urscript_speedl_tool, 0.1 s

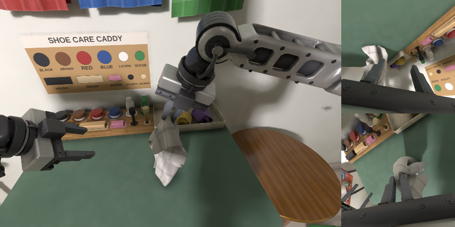R -3 249 322, -35 91 23, 93 37 -5, 12. L -212 301 281, 42 71 57, -48 -36 80, 60. Base. Head -10 37. Camera 1264, 0 60 80, 100 0 0

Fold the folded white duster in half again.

speedl(in_tool([0.018, -0.021, -0.057, 0.24, 0.05, 0.04]), a=5) # right
rq_move(233) # right
speedl(in_tool([-0.003, -0.033, 0.002, 0.05, -0.38, -0.31]), a=5) # left
rq_move(116) # left
set_base([0.000, 0.000, 0.00])
set_head([0.00, 0.00])
